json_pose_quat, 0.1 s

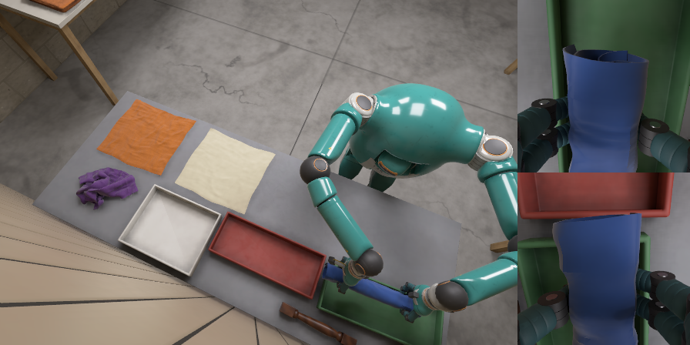R 617 -84 111, 10 0 -99, -99 1 -10, 34, tips 0 -26 145, 12 25 147, -12 25 147. L 618 138 109, 11 0 -99, 99 -1 11, 34, tips 0 25 145, 12 -26 147, -12 -25 146. Base. Camera 789 -353 1116, -39 -13 -91, -37 93 2
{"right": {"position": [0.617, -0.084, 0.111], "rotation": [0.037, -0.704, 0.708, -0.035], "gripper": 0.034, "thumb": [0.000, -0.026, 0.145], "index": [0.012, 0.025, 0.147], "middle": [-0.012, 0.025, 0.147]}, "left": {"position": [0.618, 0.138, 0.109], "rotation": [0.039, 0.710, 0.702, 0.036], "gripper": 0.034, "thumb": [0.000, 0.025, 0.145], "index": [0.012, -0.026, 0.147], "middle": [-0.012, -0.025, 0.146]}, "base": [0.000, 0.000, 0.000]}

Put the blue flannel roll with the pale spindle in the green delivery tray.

{"right": {"rotation": [0.037, -0.705, 0.707, -0.035], "gripper": 0.020, "thumb": [0.000, -0.009, 0.140], "index": [0.012, 0.013, 0.143], "middle": [-0.012, 0.012, 0.143]}, "left": {"rotation": [0.039, 0.709, 0.703, 0.036], "gripper": 0.019, "thumb": [0.000, 0.009, 0.140], "index": [0.012, -0.012, 0.143], "middle": [-0.012, -0.013, 0.143]}, "base": [0.002, 0.004, 0.001]}
